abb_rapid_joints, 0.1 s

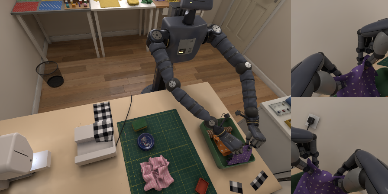R joints 66 -3 -61 30 0 -5 69, 829 56 885, 55 43 -71, 75 12 65, 0, tips 13 36 125, 17 49 125, 6 45 63, -10 43 56, -22 42 51. L joints 75 23 -96 43 57 9 42, 828 129 876, 55 -42 -72, -73 18 -66, 0, tips 15 -37 125, 17 -52 126, 7 -45 63, -11 -43 56, -22 -42 51. Torso joints 629. Base. Camera 874 -573 1677, -54 23 -81, 28 96 8
T_ROB_R: MoveAbsJ [65.9,-3.2,-61.3,29.9,0.1,-5.2,68.6], vmax, fine, tool0;
T_ROB_R: g_MoveTo 0.0;
T_ROB_R: Set_thumb [13.1,35.7,125.3];
T_ROB_R: Set_index [17.4,48.6,124.8];
T_ROB_R: Set_middle [6.4,45.0,62.9];
T_ROB_R: Set_ring [-9.7,43.2,55.7];
T_ROB_R: Set_little [-21.9,41.6,51.1];
T_ROB_L: MoveAbsJ [74.8,22.6,-96.2,43.5,57.5,9.3,42.3], vmax, fine, tool0;
T_ROB_L: g_MoveTo 0.0;
T_ROB_L: Set_thumb [14.6,-36.8,125.3];
T_ROB_L: Set_index [16.6,-52.2,125.8];
T_ROB_L: Set_middle [6.6,-45.1,62.6];
T_ROB_L: Set_ring [-10.6,-42.7,55.8];
T_ROB_L: Set_little [-22.1,-42.1,50.8];
Set_torso [628.5];
Set_base [0.0,0.0,0.0];

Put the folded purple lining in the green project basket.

T_ROB_R: MoveAbsJ [64.4,-0.5,-62.1,36.5,0.9,-9.0,68.6], vmax, fine, tool0;
T_ROB_R: g_MoveTo 0.1;
T_ROB_R: Set_thumb [17.2,61.3,115.6];
T_ROB_R: Set_index [21.4,25.9,113.3];
T_ROB_R: Set_middle [6.4,45.0,62.8];
T_ROB_R: Set_ring [-9.8,43.5,55.5];
T_ROB_R: Set_little [-21.6,41.6,51.2];
T_ROB_L: MoveAbsJ [73.3,24.8,-92.1,47.8,57.6,5.9,38.8], vmax, fine, tool0;
T_ROB_L: Set_thumb [17.4,-63.0,114.5];
T_ROB_L: Set_index [21.5,-26.5,113.9];
T_ROB_L: Set_middle [6.6,-44.9,63.2];
T_ROB_L: Set_ring [-10.7,-42.4,55.8];
T_ROB_L: Set_little [-21.7,-42.1,51.0];
